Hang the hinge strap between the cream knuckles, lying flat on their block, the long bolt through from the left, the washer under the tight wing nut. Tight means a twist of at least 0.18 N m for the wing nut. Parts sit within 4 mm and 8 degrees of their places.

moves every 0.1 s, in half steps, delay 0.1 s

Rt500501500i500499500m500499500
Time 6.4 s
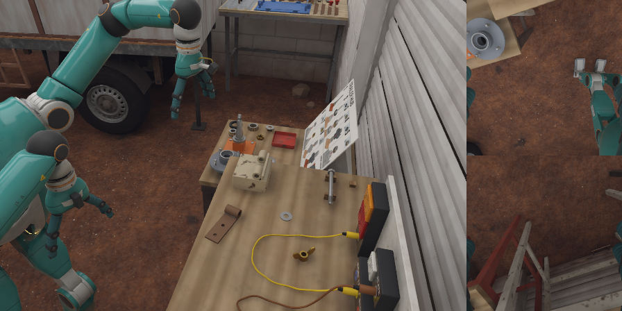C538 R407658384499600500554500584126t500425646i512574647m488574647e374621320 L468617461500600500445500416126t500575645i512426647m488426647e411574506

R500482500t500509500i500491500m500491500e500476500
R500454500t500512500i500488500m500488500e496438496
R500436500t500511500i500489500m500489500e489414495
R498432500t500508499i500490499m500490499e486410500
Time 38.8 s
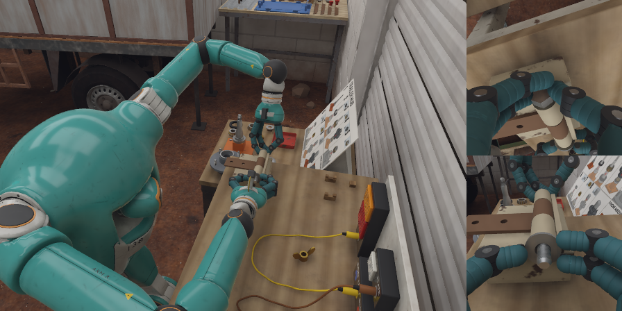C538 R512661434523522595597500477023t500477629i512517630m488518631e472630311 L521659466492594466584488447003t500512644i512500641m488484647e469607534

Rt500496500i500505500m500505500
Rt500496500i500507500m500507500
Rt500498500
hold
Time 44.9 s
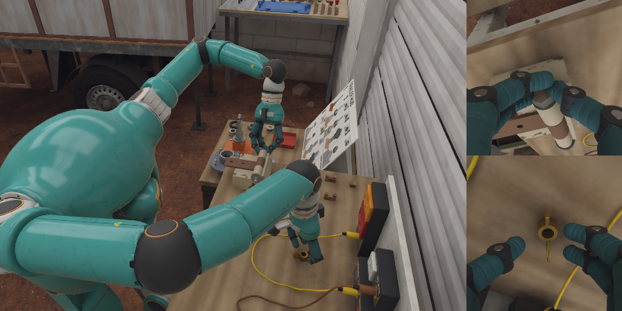C538 R538668377516598506465500594035t500474645i512526646m488525646e475598322 L521659466492594466584488448003t500512645i512500642m488484647e469607534

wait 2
R500500500
hold
Rt500504500i500496500m500496500
Rm500495500
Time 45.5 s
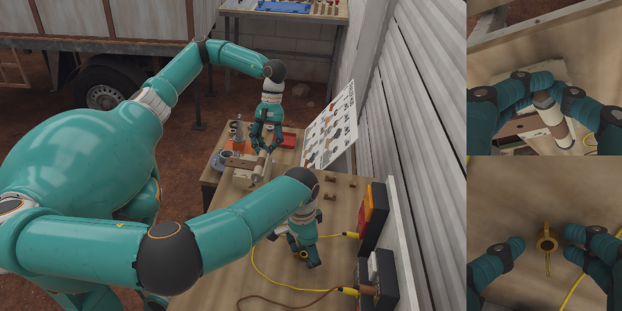C538 R537671377517598506465500594034t500474645i512525646m488525646e475599322 L521659466492594466584489448003t500512645i512500642m488484647e469607534

Rt500504500i500496500
Rt500504500i500496500m500495500
Rt500504500i500496500m500495500
Rt500504500i500496500m500495500
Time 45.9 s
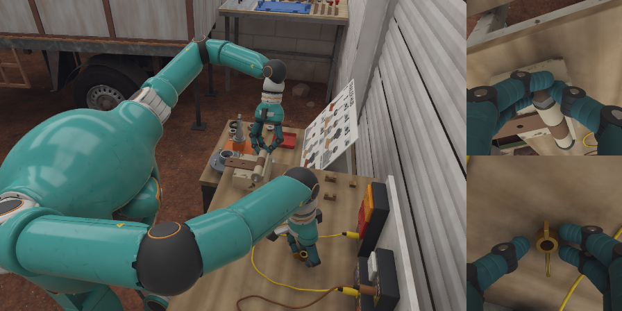C538 R537671378517598506465500594024t500479645i512520646m488520646e475599322 L521659466492594466584489448003t500512645i512500642m488484647e469607534

Rt500504500i500496500m500495500
Rt500504500i500496500m500495500
Rt500504500i500496500m500495500
Rt500504500i500496500m500499500
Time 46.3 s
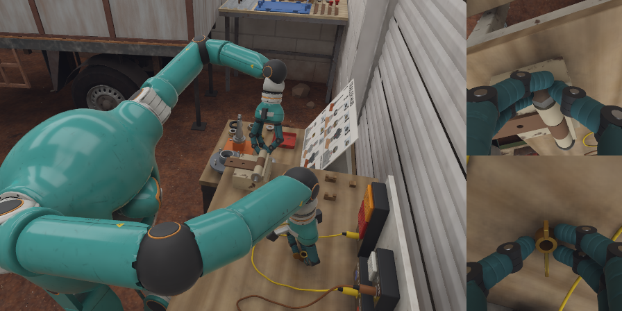C538 R537671378517598506465500594014t500483645i512516646m488515647e475599322 L521659466492594466584489448003t500512645i512500642m488484647e469607534

Rt500499500i500496500
Rt500503499i500499500m500496499
Rt500509496i500494498m500491497
Rt500513495i500493497m500490496
